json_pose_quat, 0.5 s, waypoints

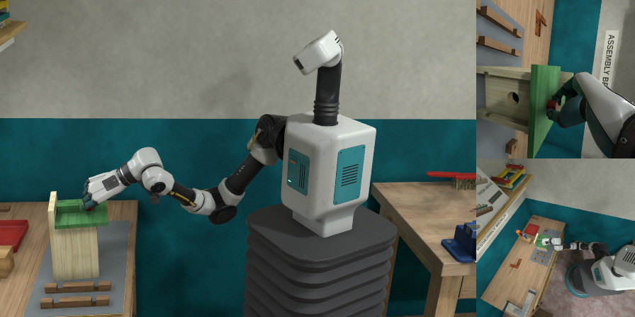R 499 -424 215, 27 -69 -68, 94 35 2, 6, tips 16 32 124, 16 61 125, 6 45 62, -11 43 55, -22 42 51. Base. Camera 965 1036 954, -52 -77 -36, -84 54 4
{"arm": {"position": [0.499, -0.424, 0.215], "rotation": [0.336, 0.527, 0.748, -0.221], "gripper": 0.006, "thumb": [0.016, 0.032, 0.124], "index": [0.016, 0.061, 0.125], "middle": [0.006, 0.045, 0.062], "ring": [-0.011, 0.043, 0.055], "little": [-0.022, 0.042, 0.051]}, "base": [0.000, 0.000, 0.000]}

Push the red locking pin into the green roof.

{"arm": {"gripper": 0.012, "thumb": [0.016, 0.027, 0.124], "index": [0.016, 0.066, 0.125]}, "base": [0.000, 0.000, -0.001]}
